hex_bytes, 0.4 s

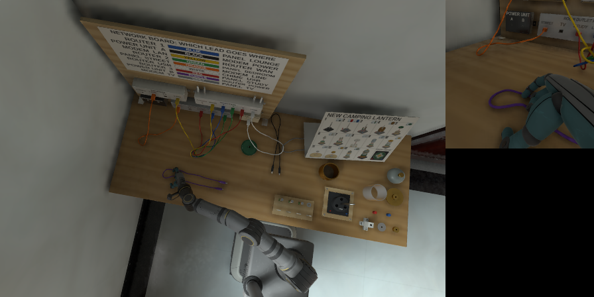R -246 1351 110, -64 76 9, 15 0 99, 37, tips 13 5 95, 13 73 95, 5 37 62. Base. Camera 1356, 1 98 19, 100 -1 0

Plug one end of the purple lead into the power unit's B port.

93C7FC68C8008008008BB800800800800800800800800800800800800
